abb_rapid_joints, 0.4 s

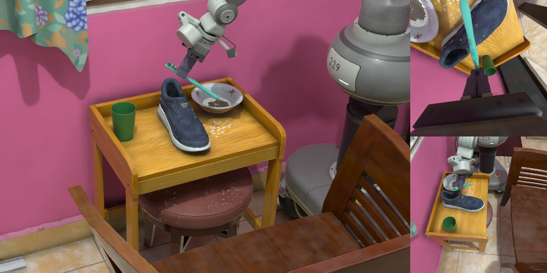R joints 1 52 -12 100 -3 2 26, 616 -134 717, 41 -21 -89, 49 87 2, 6. Torso joints 8. Camera 1359 1437 1641, -39 -74 -55, -90 44 5
MoveAbsJ [1.4,52.0,-11.6,100.1,-2.5,2.4,25.6], vmax, fine, tool0;
g_MoveTo 6.0;
Set_torso [8.2];

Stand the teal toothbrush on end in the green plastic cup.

MoveAbsJ [-5.4,60.0,-23.0,88.5,1.5,-9.9,27.6], vmax, fine, tool0;
g_MoveTo 0.3;
